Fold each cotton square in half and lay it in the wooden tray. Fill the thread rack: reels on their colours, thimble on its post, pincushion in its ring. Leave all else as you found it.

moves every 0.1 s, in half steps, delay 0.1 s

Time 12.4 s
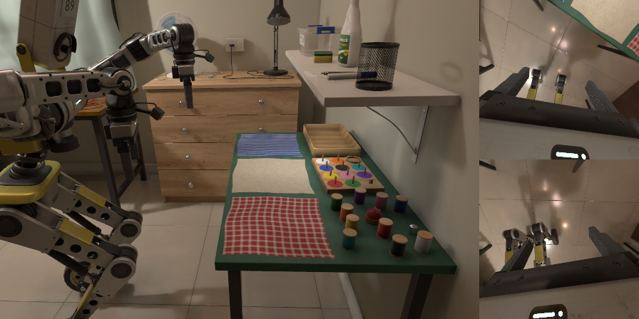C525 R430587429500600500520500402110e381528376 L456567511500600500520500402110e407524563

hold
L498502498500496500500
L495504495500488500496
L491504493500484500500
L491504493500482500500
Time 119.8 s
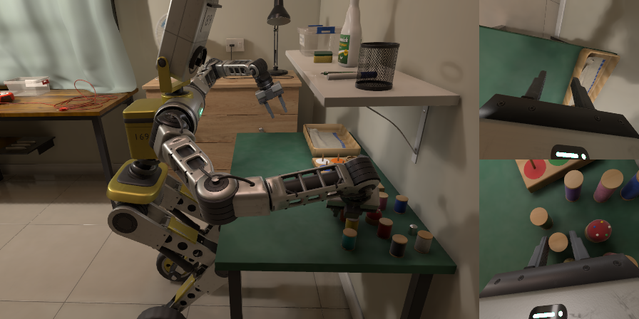C525 R567621420513582556597500477029e489583383 L542599576542591497590458494049e469557629

hold
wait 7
R500492500
R500484500500500498500
R500474500
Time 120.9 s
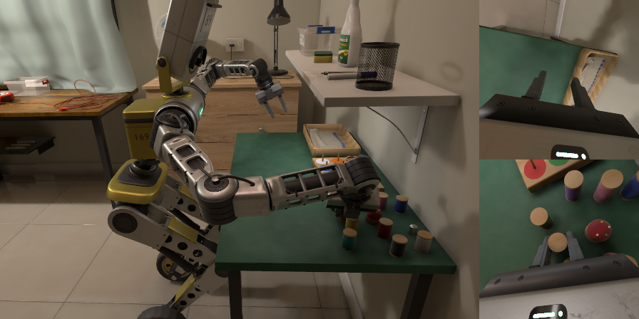C525 R567620420513582556597500477029e488583383 L542599576542591497590458494049e469557629

R500464500
R503456509502504500500
R505456517502508500500
R507464531500518500500
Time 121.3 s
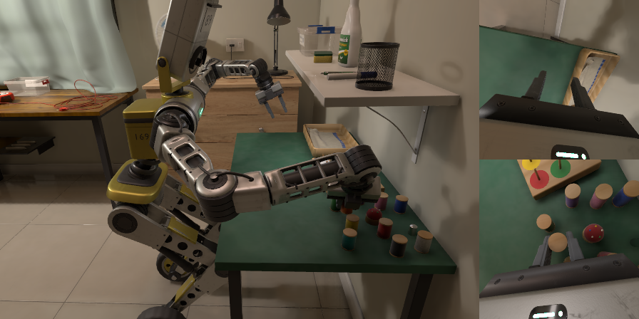C525 R567612421515581556597500475029e489581383 L542599576542591497590458494049e469557629

R509476544500526500500
R514486553500530500500
R517494557500532500500
R517498561502534500500e506496503
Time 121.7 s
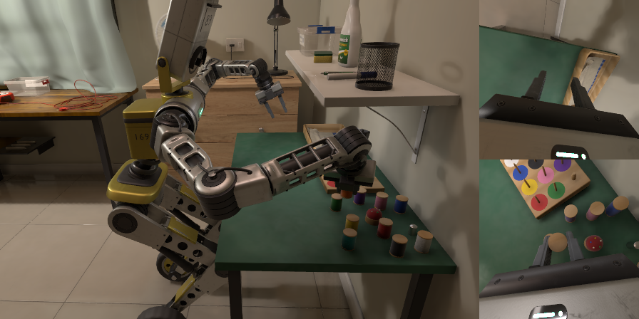C525 R571607433527582551589500454029e489580383 L542599576542591497590458494049e469557629

R515500559502536500500
R515500557500534500500
R515500559500534500500
R515500559500536500500
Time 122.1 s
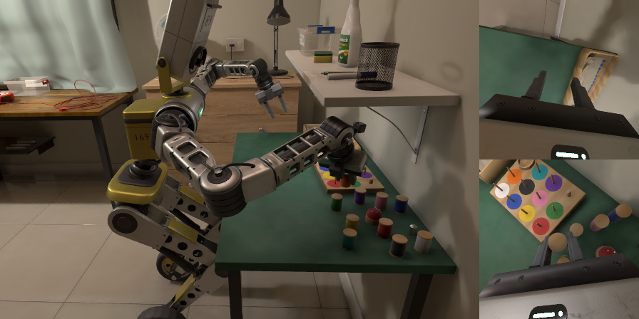C525 R574607446539582542574500432029e493579386 L542599576542591497590458494049e469558629

R515498559502536500500
R517500559502534500500
R517500559500534500500
R516500563500534500500
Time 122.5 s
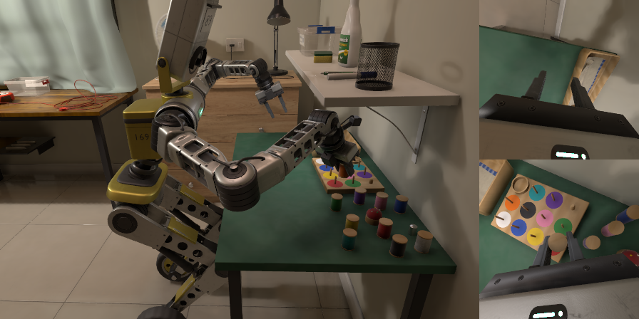C525 R578607459549582531553500415029e502580392 L542599576542591497590458494049e469557629

R516498565500534500500
R518500568500534500500e552488559
R520498568502534500500
R517500570502534500500
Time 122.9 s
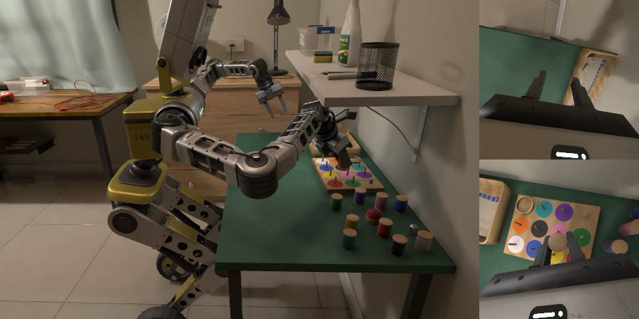C525 R581607472555582519533500406029e513578405 L542599576542591497590458494049e469558629

R517500570500532500500
R516500567500530500500
R514500565500528500500
R509502558500524500500
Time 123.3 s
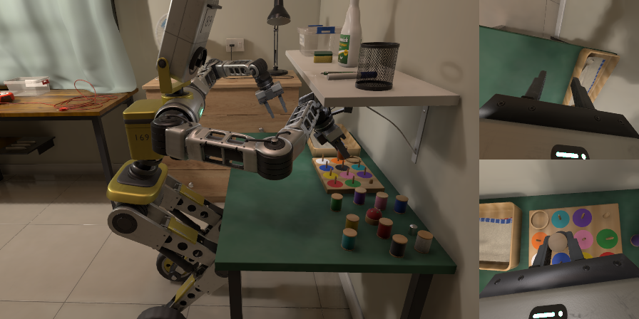C525 R585607487557582506510500400029e522577423 L542599576542591497590458494049e469558629

R507502548500516500500
R503502531500508500500
R501500518500504500500
R501500508
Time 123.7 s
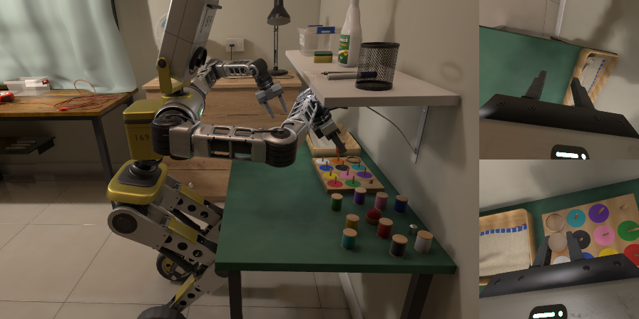C525 R586607496557582499499500400029e524576433 L542599576542591497590458494049e469558629

hold
hold
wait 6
R500500502
R500502502500502500500
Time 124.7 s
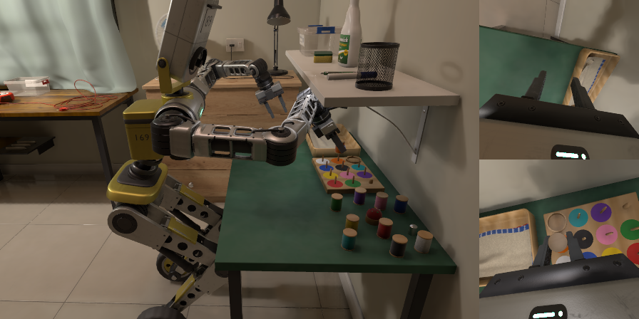C525 R587607496557582499499500400029e525576433 L542599576542591497590458494049e469558629

R501504504
R501504504
R501506504
R500508502
